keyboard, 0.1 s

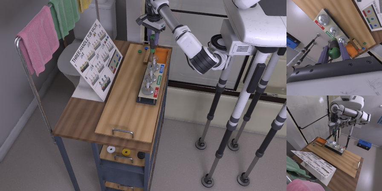R 60 765 1125, 0 100 0, -74 0 67, 33. Camera 1096, 1 72 69, 100 -2 0

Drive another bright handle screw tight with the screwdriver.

> f2 e5 x5
